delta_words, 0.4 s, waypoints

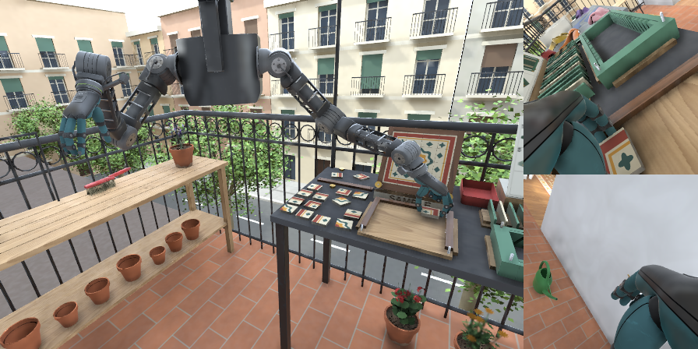R -461 158 693, 0 100 0, -8 0 -100, 96, tips 15 -12 123, 21 106 124, 4 106 125, -13 107 122. L 574 495 830, 1 100 1, -83 0 56, 50, tips 15 -15 124, 23 -80 125, 6 -80 125, -10 -43 56. Base. Camera 533, -2 36 93, 100 6 0

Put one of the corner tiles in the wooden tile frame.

R right 0 L right 3 down 8 away 5 tipaway 0 close 15t501483497i500508499m500508498r500501501
